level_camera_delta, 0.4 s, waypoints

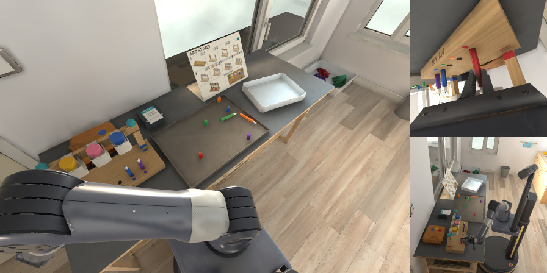R -454 670 223, -13 57 81, -99 0 -16, 16. Base. Camera 784, 0 80 60, 100 0 0

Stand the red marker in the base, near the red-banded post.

R500511500500500500492 B500500500
